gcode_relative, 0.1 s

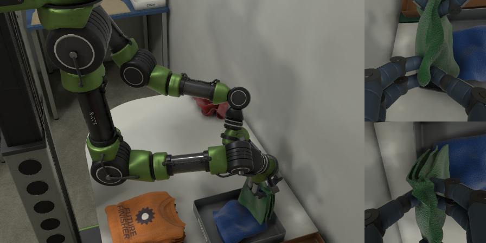R 555 -317 184, 24 7 -97, -97 -5 -24, 4, tips 0 -10 142, 12 11 144, -12 11 144. L 549 -219 186, 32 -56 -76, -94 -6 -34, 2, tips 0 10 142, 12 -11 144, -12 -8 143. Base. Camera 61 -1000 1152, 23 72 -65, 95 -30 0

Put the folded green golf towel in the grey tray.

T1 G91 G1 X-0.5 Y-3.5 Z-0.3 A0.4 B0.0 C-0.7 S0.0
T2 G91 G1 X0.9 Y-4.5 Z-0.3 A0.1 B-0.1 C-0.7 S0.0
